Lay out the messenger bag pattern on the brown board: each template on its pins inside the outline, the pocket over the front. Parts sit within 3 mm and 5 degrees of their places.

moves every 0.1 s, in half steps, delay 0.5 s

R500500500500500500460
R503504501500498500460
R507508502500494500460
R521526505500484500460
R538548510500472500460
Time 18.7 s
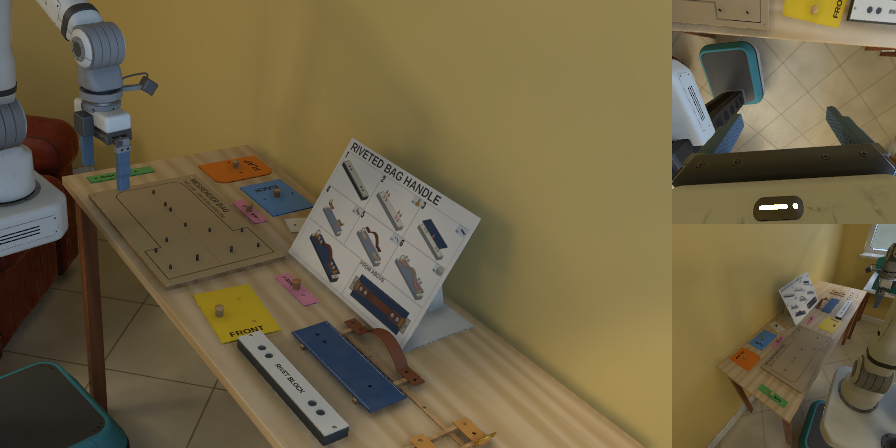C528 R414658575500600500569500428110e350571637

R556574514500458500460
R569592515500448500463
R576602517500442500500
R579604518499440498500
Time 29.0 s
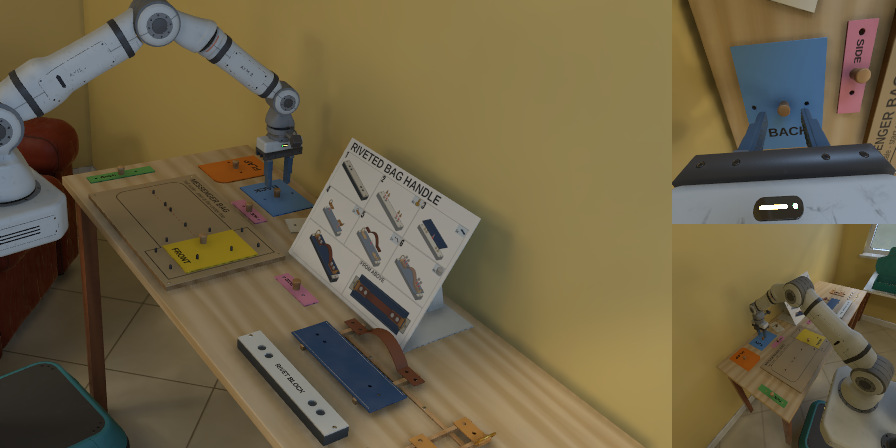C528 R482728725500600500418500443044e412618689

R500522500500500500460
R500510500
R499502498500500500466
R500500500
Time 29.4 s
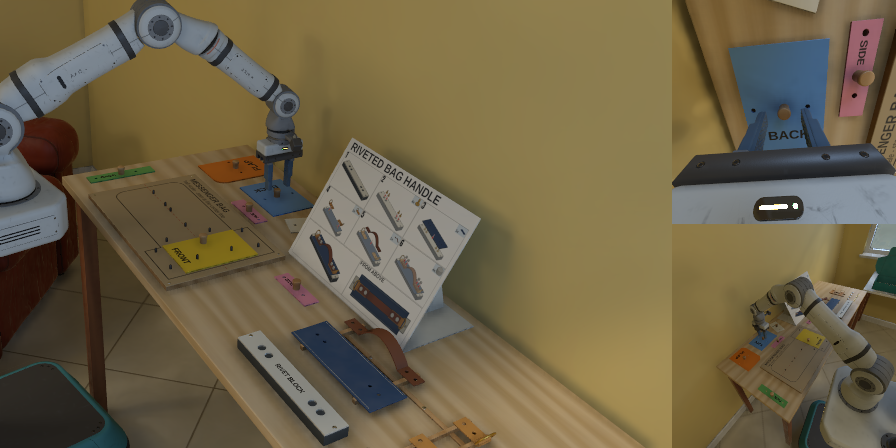C528 R483730725500600500418500443044e413619689

hold
hold
hold
hold
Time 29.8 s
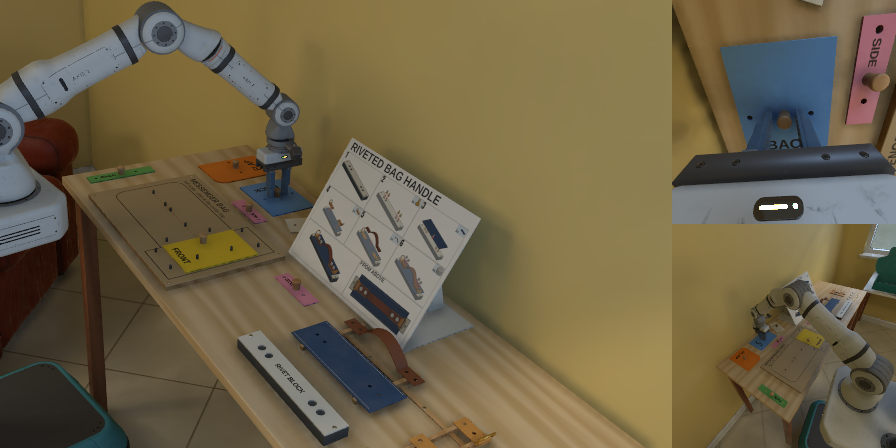C528 R483735725500600500418500443025e415622690

hold
R500490500
R500478500
R499450498
R494430496500498500500
R482422485500486500500
R465436472500472500500
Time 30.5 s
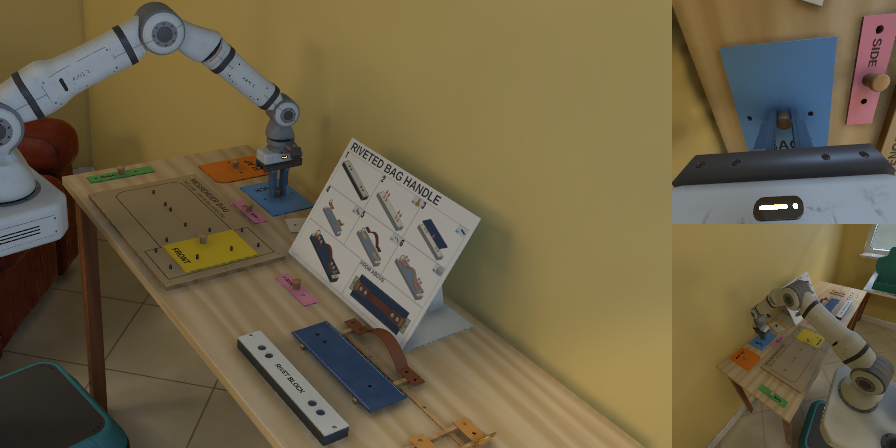C528 R483735725500600500418500443018e415623690

R437460450500450500500
R414482431500432500500
R396496418500418500500
R393498415500414500500
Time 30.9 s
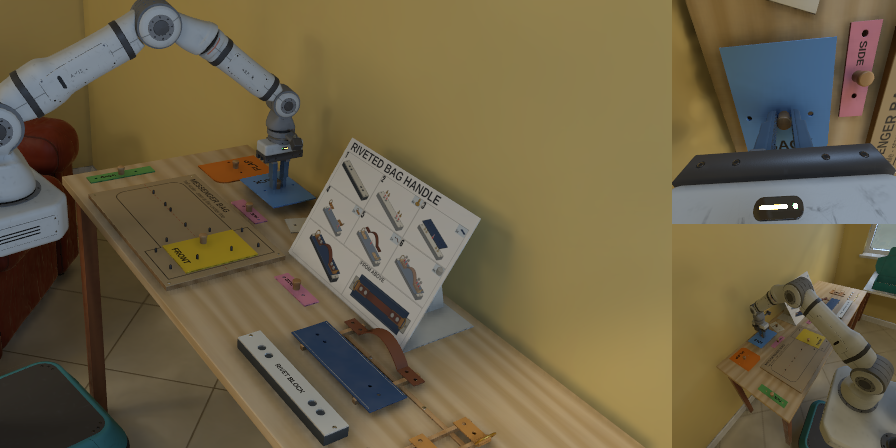C528 R483729724500600500418500443018e412618689

R392498413498414501500
R392498413498414501500
R392500413499412503500
R393504415499414503500
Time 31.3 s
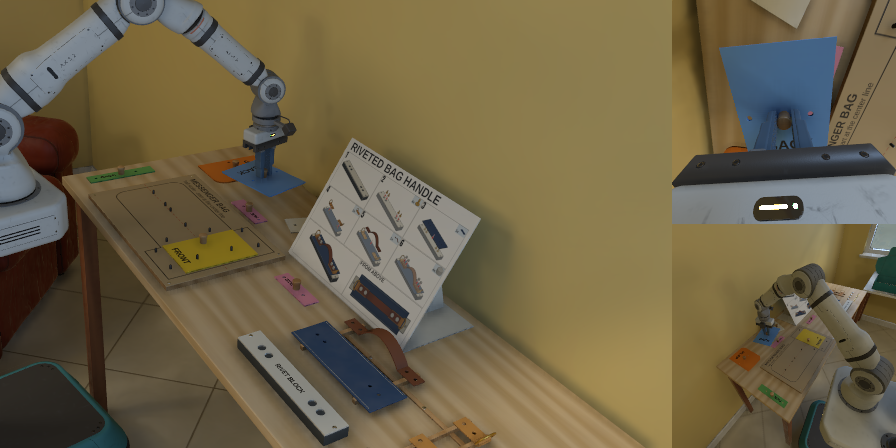C528 R471718715501600500440501420018e404603683

R402514423498422501500
R417526434498432501500
R446528456498454501500
R470522477500474500500
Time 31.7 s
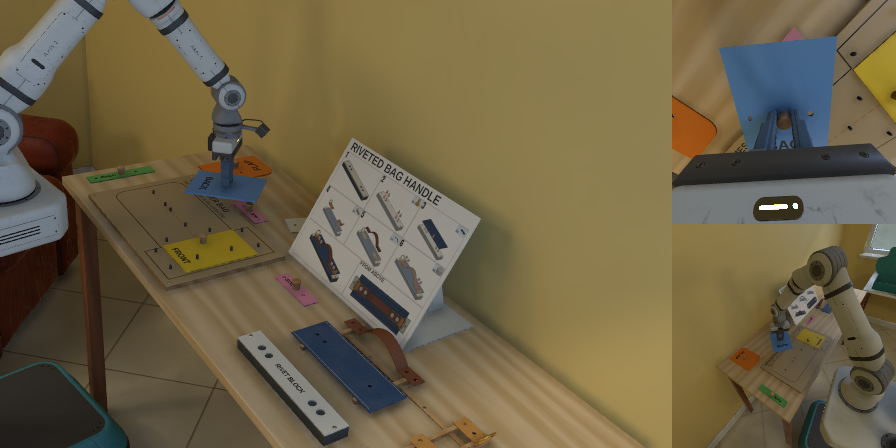C528 R450718698501600501495501400018e392590674

R488512491500490500500
hold
hold
hold
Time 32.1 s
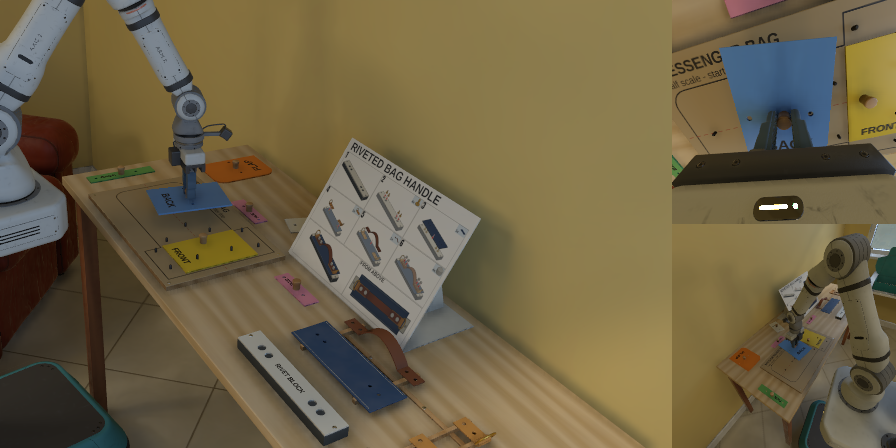C528 R431721683500600500547500412018e384583667

R502506499
R504514499
R504522501
R503524501
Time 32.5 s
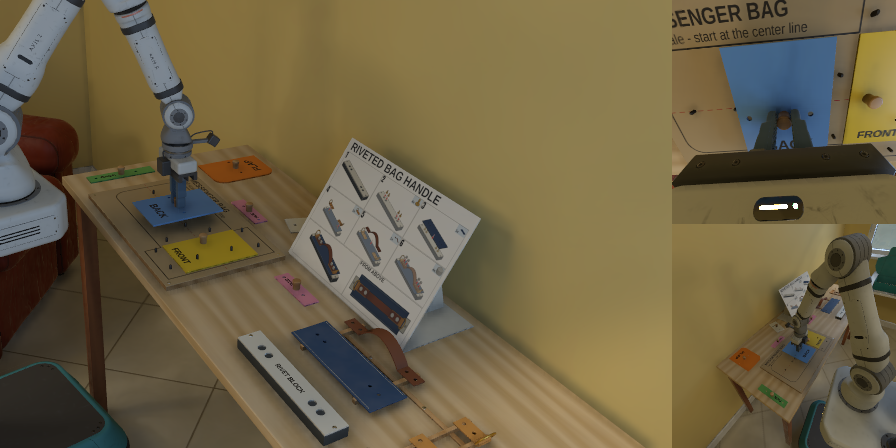C528 R427724680500600500557500418018e385583666

R500522500
R500516500
R500512500
R500512500
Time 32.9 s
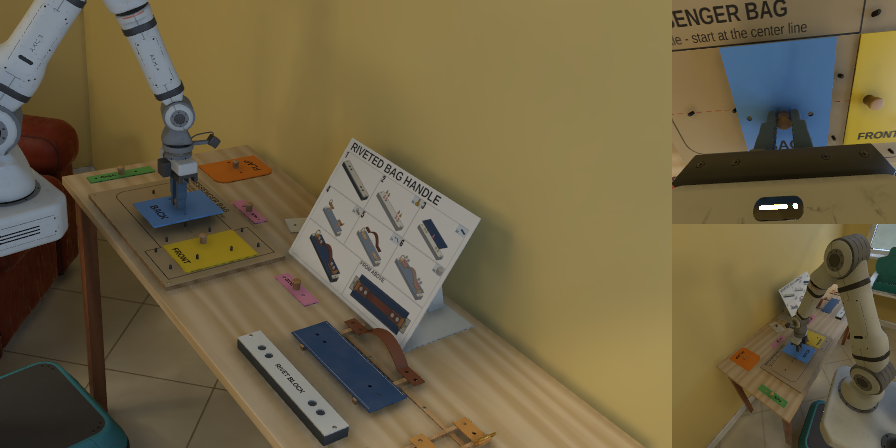C528 R427725679500600500557500418018e386584667

R500510500
R500508500
hold
hold
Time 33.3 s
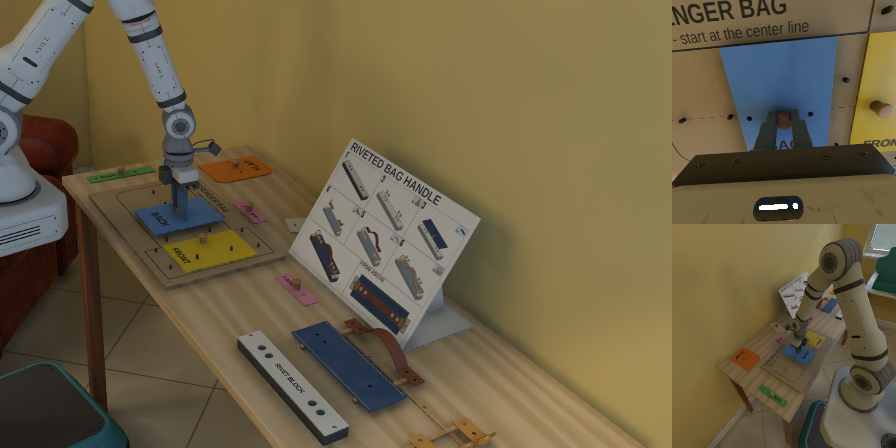C528 R427730680500600500557500418018e390587668

hold
R500500500498500501510
R500500500498500501509
hold
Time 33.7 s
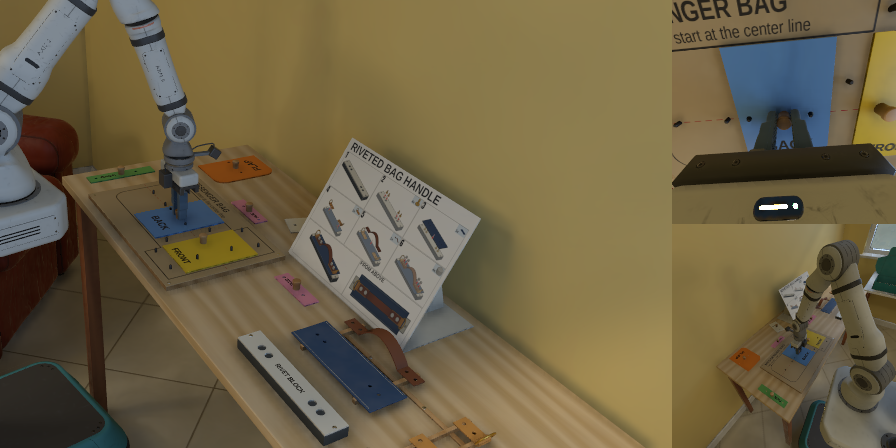C528 R427732680500600500557500418018e392588668

hold
R499496498
R500486500
R500468500500500500517
R501444502
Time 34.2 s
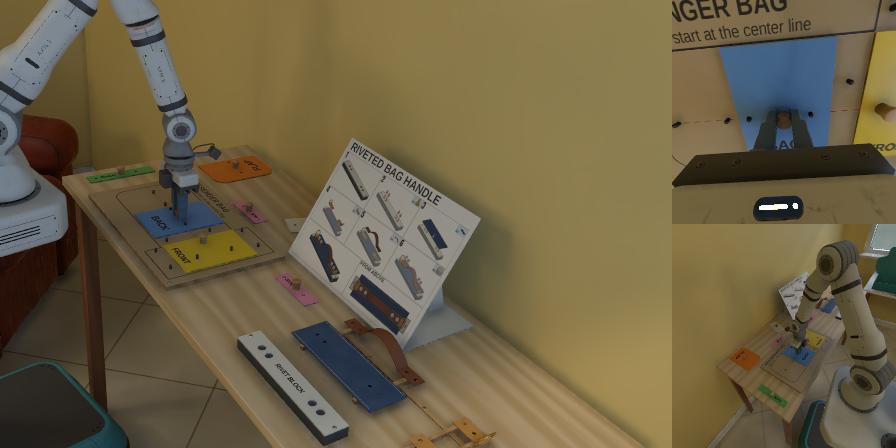C528 R427732680500600499557500418023e392588668

R503440514500508500500
R509452537500520500500
R519476570500538500500
R530490602500554500500
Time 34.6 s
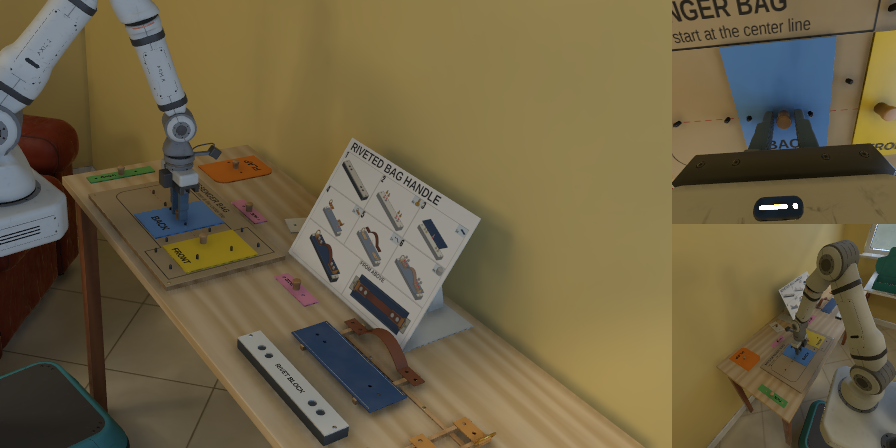C528 R427731680500600499557500418027e391588668

R536498625500566500500
R539500637502572499500
R540500641502574499500
R540500641502576499500
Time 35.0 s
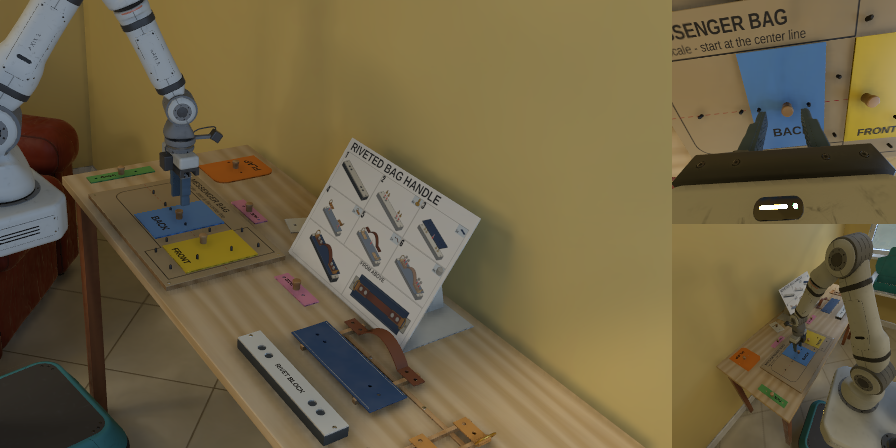C528 R428721683500600499552500415044e383582667

R540500641502576499500
R539502639502576499500
R539502639503574501500
R539504639503574501500
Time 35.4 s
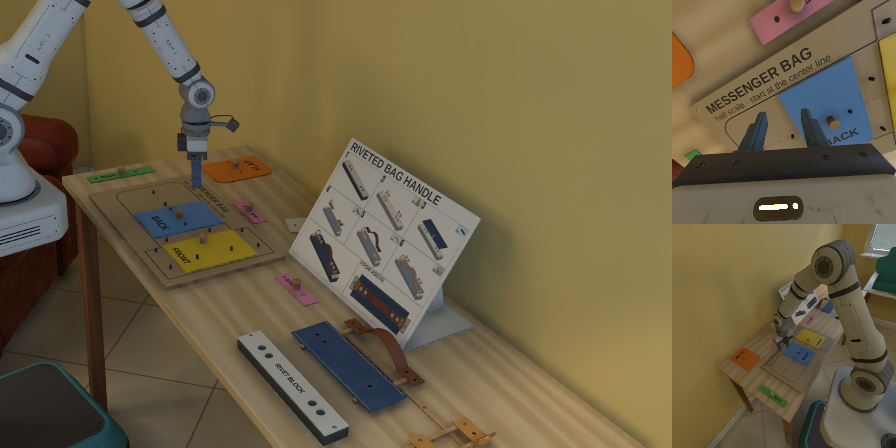C528 R435720706500600499513499401044e385587679

R537516627502568499500
R529532604502558499500
R519540572502540499500
R512534538502522499500
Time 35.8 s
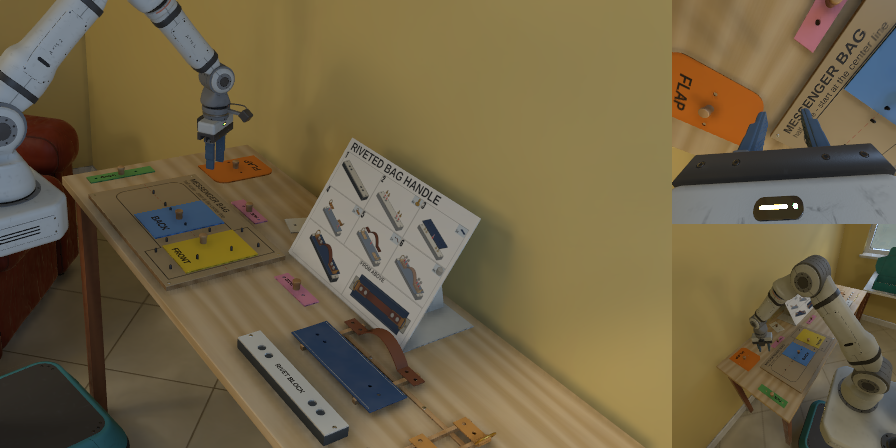C528 R442720733500600499462499407044e390596693

R505520513
hold
R502502499
hold
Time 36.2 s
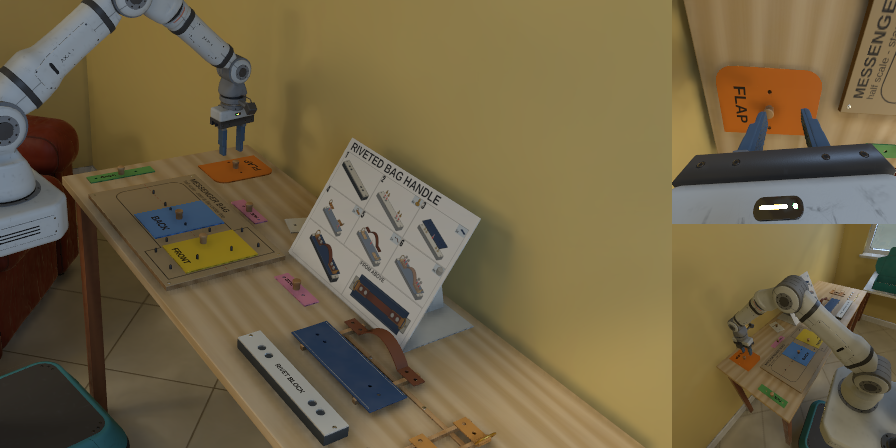C528 R449723759499600500425499434044e394610706

R500500500
hold
R502504499
R506512498499500498500
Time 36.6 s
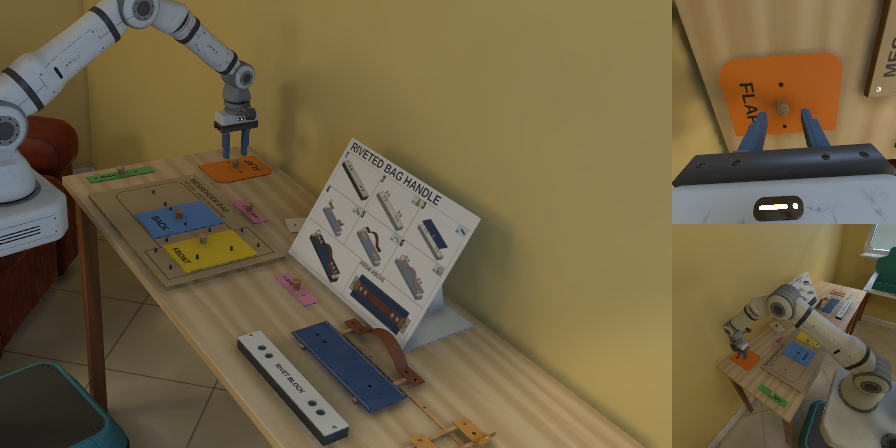C528 R450728764499600500419500442044e396615710

R506526498
R501536497500500500460
R497534499500500500460
R500520500500500500460
R500508500500500500466
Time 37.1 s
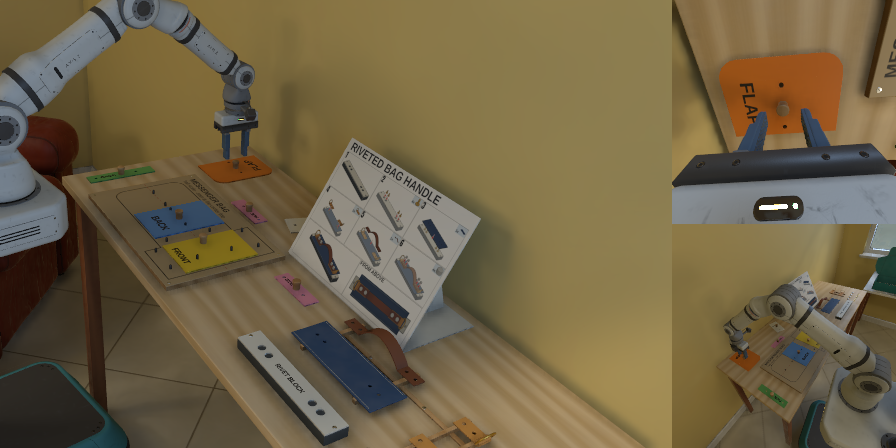C528 R451728764500600500419500442044e396615710

hold
hold
hold
R500494500
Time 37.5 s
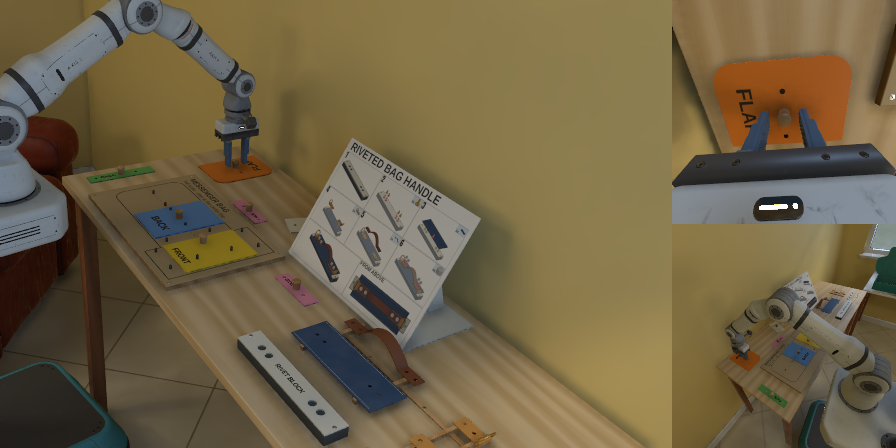C528 R451734763500600500419500442034e398619711

R500482500
R498456501
R497434499500498500500
R495426493500490500500
R490436484498478501500
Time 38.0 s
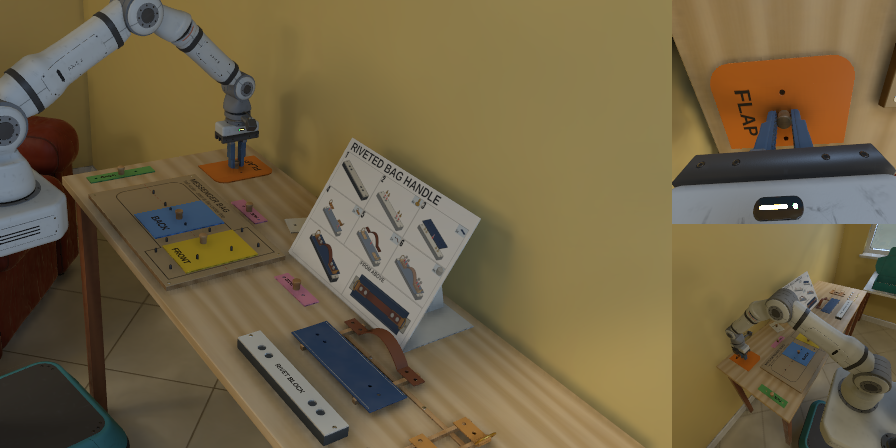C528 R451735763500600500419500442018e398619711

R479458471498458501500
R471480460500440500500
R465494451500428500500
R464498447500422500500
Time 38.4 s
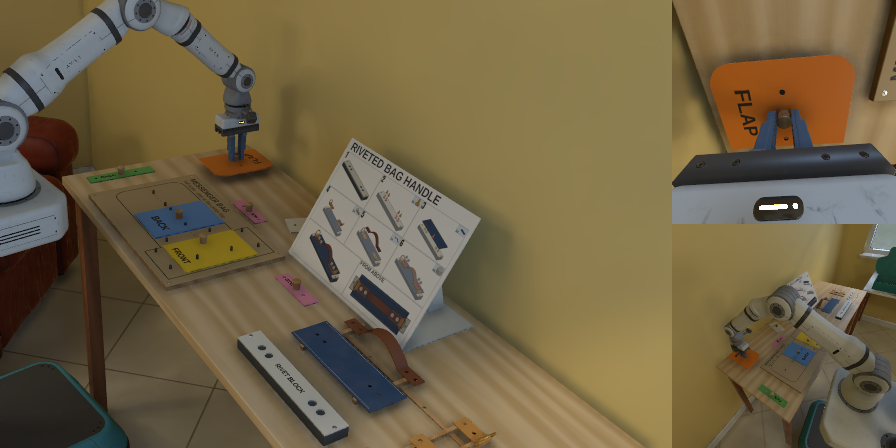C528 R451728763500600500419500441018e396615710

R461498446498418501500
R461498444498418501500
R461498444500418500500
R463500445500418500500
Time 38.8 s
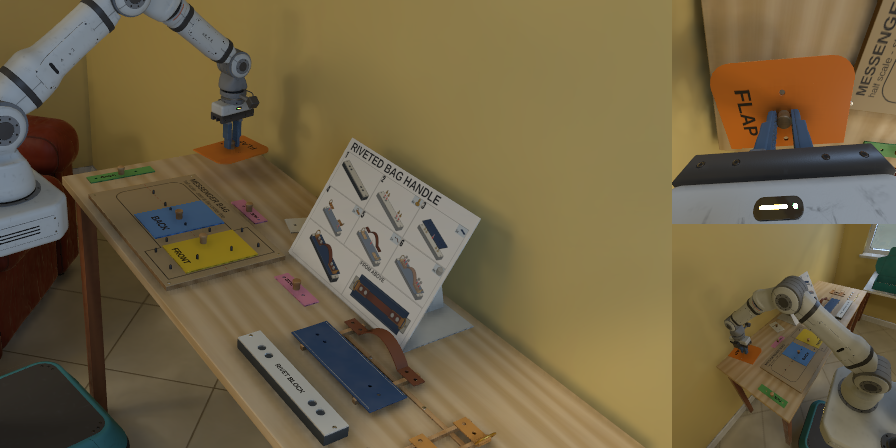C528 R448719758500600500437500422018e392607705

R463498445500418500500
R462498448498416501500
R461498446498416501500
R461500446498418501500
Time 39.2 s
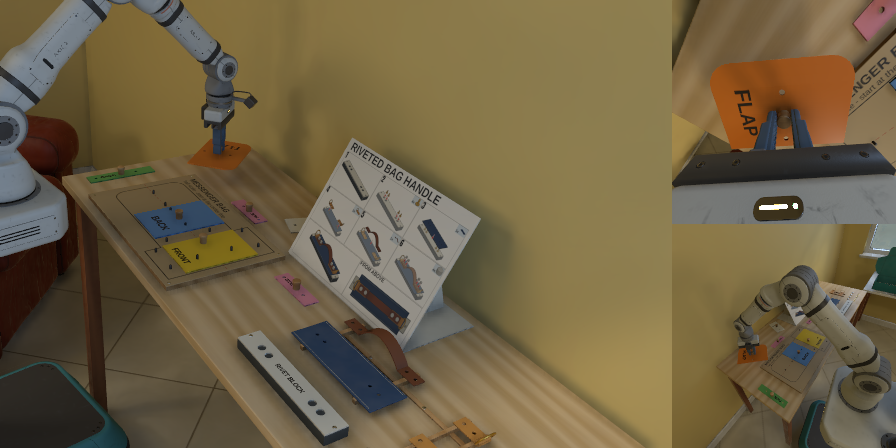C528 R440719748500600500487500401018e388599700

R461500446500418500500
R461500446500418500500
R461498446500418500500
R463498445500418500500
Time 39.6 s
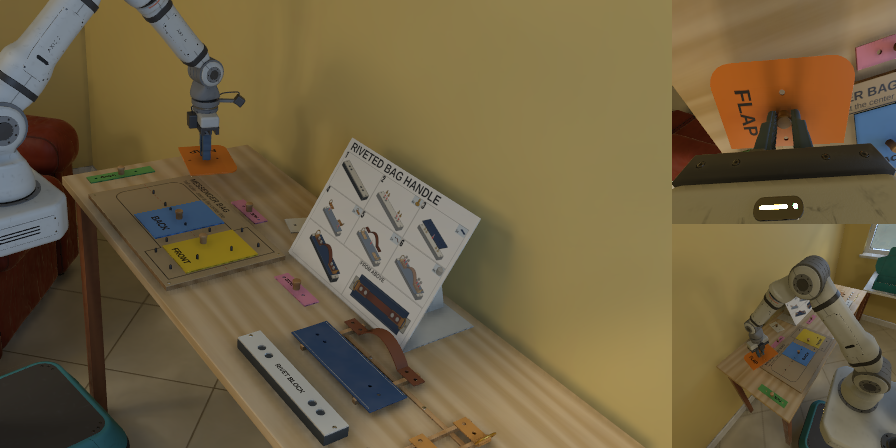C528 R433719737500600500543500410018e384593694

R461498446498416501500
R461500446498416501500
R462500448500418500500
R464504447500420500500
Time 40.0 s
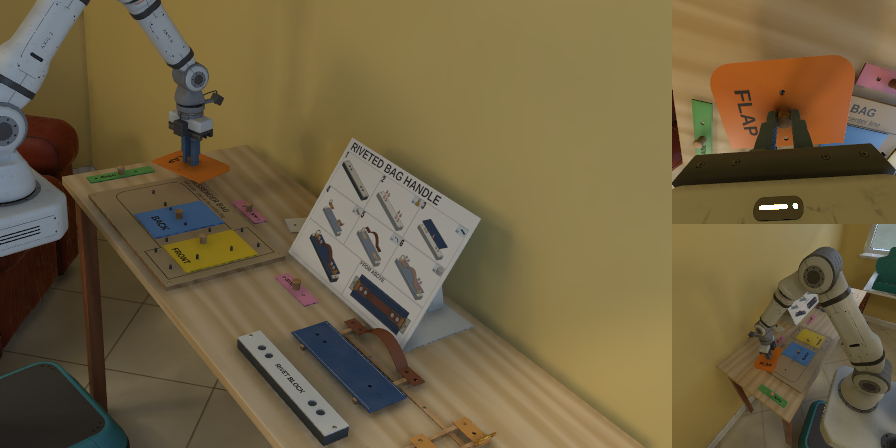C528 R425719726500600500585500447018e380587688

R468514452500428500500
R471526460498440501500
R480526473498460501500
R491518486500478500500
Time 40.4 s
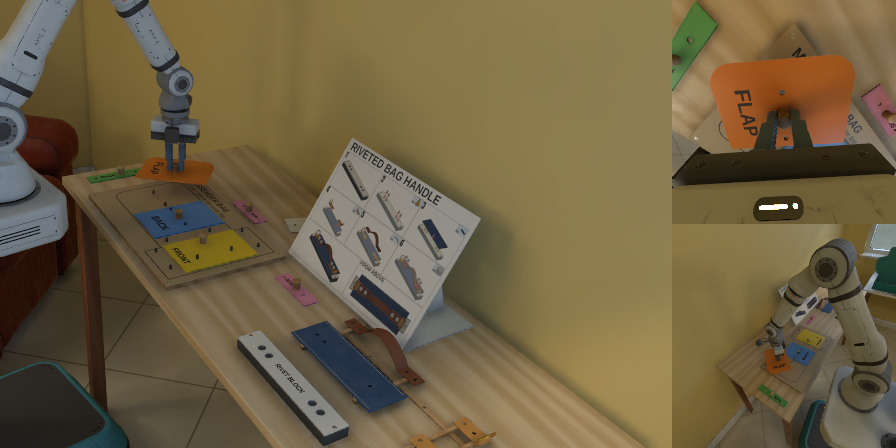C528 R418719715500600500600500502018e376583683

R496508495
R499502498500498500500
hold
hold
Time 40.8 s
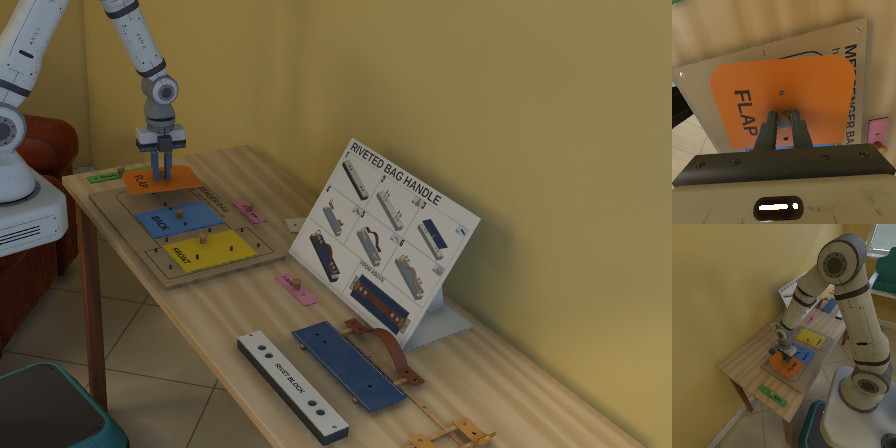C528 R411722706500600500587500549018e375581679

hold
R501506502500498500500
R501514502
R503520501
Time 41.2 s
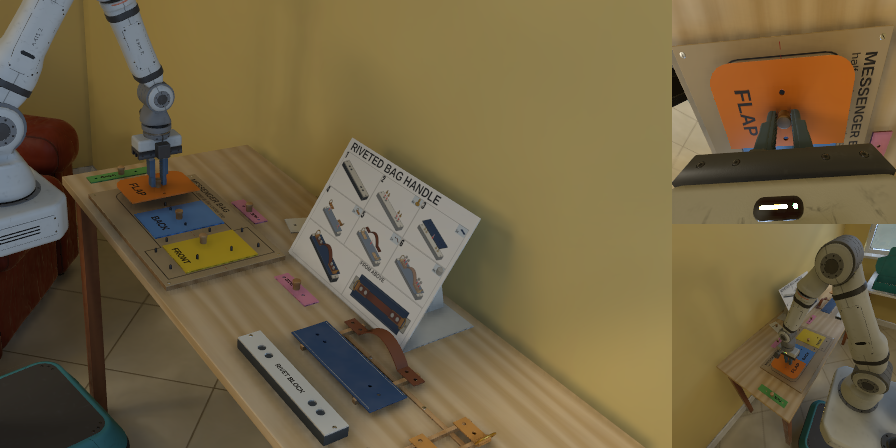C528 R410724704500600500582500557018e376582680

R503520501499500498500
R500520500
R500516500
R500514500
R500512500
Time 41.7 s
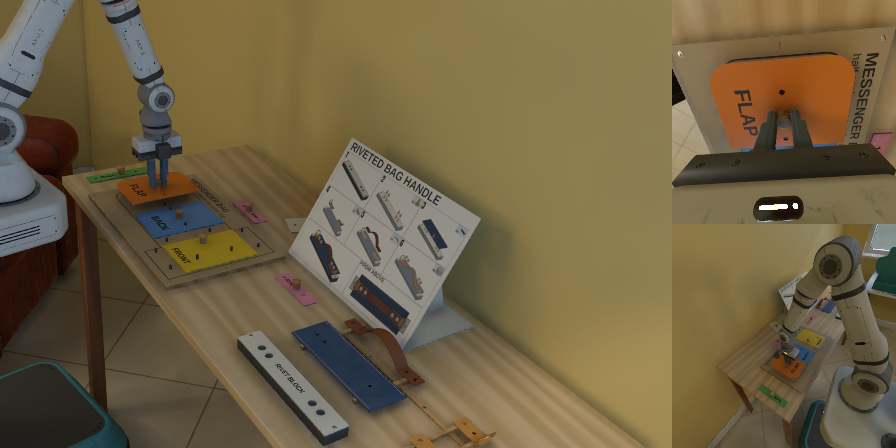C528 R410725704500600500581500558018e377583681

R500510500
R500506500
hold
R500502500
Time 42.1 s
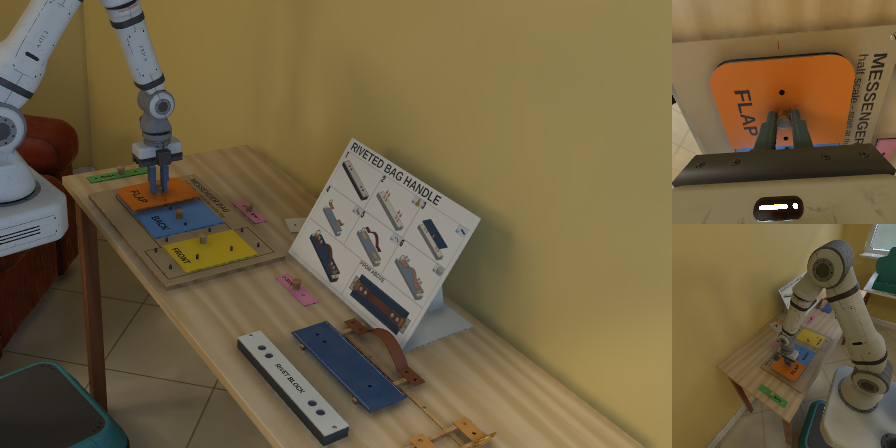C528 R410729704501600499581500558018e380585683

hold
R500500500
hold
R500500500500500500510
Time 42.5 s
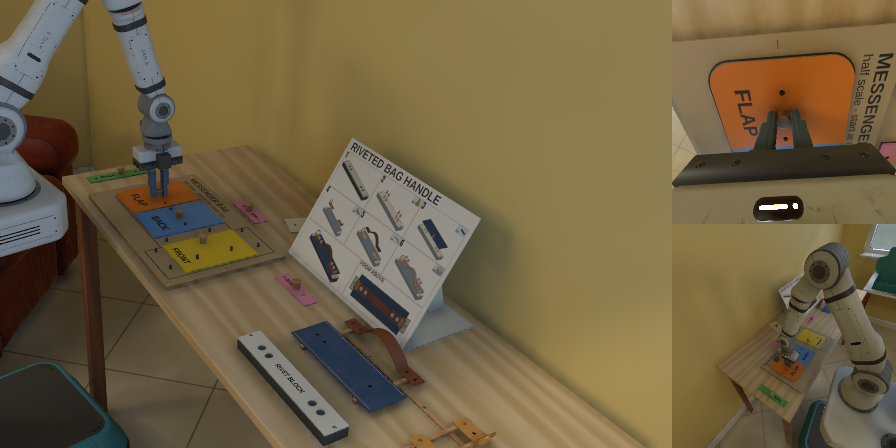C528 R410732704501600500581500558018e382586684

R500500500500500500509
hold
hold
hold
hold
